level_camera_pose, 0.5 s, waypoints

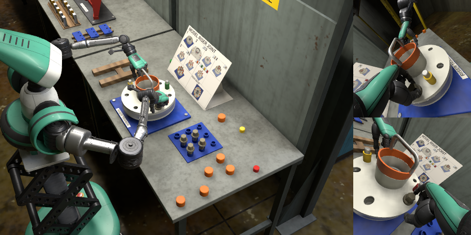R -106 1266 1367, -6 99 12, 51 -7 85, 32, tips 15 19 124, 15 87 126, 7 44 74, -10 41 66, -21 39 59. L -209 1265 1586, 6 99 -13, -65 14 74, 7, tips 23 -31 124, 18 -61 125, 7 -45 62, -10 -43 56, -22 -42 51. Base. Camera 2220, 0 70 72, 100 1 0
R473817592494599512551493585032t500500500i500500500m500500500r500500500l500500500 L448816646506599487435514574007t500500500i500500500m500500500r500500500l500500500 B500500500

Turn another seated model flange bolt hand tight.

R475817598494599512549493587023i501485499 L449816648507599488434514574000t496473489i502523490
